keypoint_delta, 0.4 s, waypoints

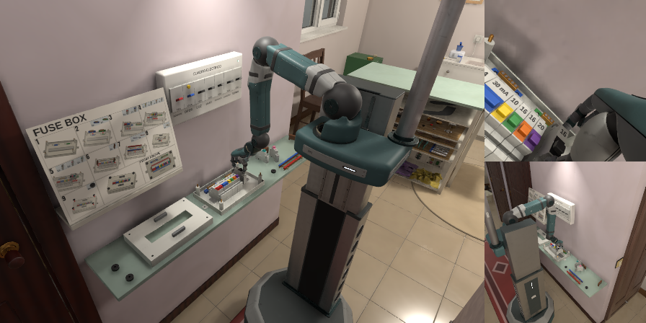R 6 843 1192, 4 100 6, -74 -2 68, 25, tips 15 18 124, 15 72 125, 6 44 63. Base. Camera 936, 1 56 83, 100 -3 0

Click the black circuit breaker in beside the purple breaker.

R495512494489500510511501489t502524494i503477494m500500500
